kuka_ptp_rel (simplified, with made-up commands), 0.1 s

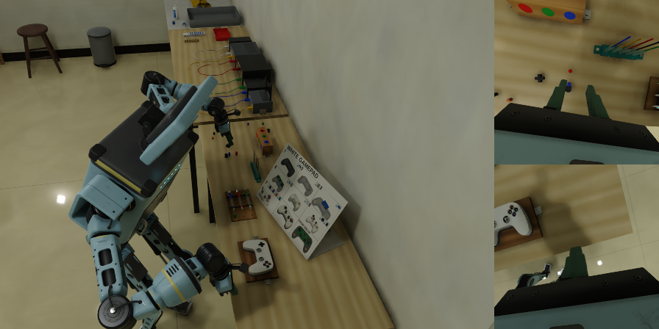R joints 86 51 -60 117 -115 85 29, 512 -215 123, 31 17 -93, 49 -87 0, 0. L joints 103 146 -98 135 -100 53 19, 148 578 116, 29 15 -95, 45 -89 0, 37. Torso joints 406. Base. Camera 834 -958 1364, -28 72 -64, 93 38 2

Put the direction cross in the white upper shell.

L: PTP_REL {A1 -2.78, A2 -0.05, A3 -0.83, A4 -0.69, A5 0.22, A6 -3.52, A7 0.49}
